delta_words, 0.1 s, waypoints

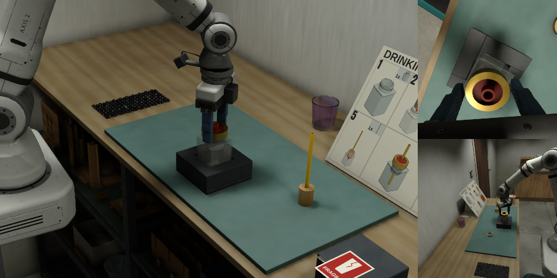R 25 725 1345, -1 100 0, 40 0 91, 67. Camera 853, 1 49 87, 100 -2 0

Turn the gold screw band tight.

R near 1 tipaway 0 close 48
